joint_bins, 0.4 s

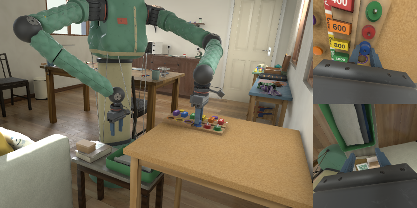R joints 72 45 -122 109 -123 54 45, 567 -224 641, 0 0 -100, 56 -83 0, 60. L joints 71 19 -90 65 76 -76 -97, 928 41 799, 0 0 -100, 57 -82 0, 29. Torso joints 758. Base. Camera 1693 -609 1151, -84 47 -28, 47 88 5

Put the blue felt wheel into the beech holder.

128 128 128 128 128 128 128 138 126 127 128 126 127 129 127 57 128 128 128 128
